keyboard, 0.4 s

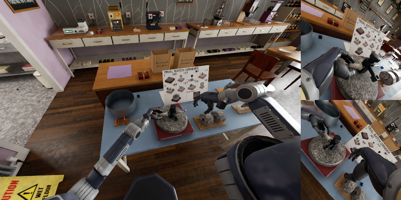R 291 456 359, 0 100 0, -53 0 85, 50, tips 15 14 124, 24 79 125, 6 79 125, -10 40 66, -22 39 59. L 73 557 385, 88 44 21, 23 0 -97, 18, tips 15 -29 125, 24 -62 125, 6 -62 126, -10 -43 58, -22 -41 53. Base. Camera 692, 0 73 68, 100 0 0

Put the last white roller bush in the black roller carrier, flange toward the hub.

L> z17 thumb 0 6 0 index 0 -8 0 middle 0 -7 0 ring 0 1 4 little 1 2 5
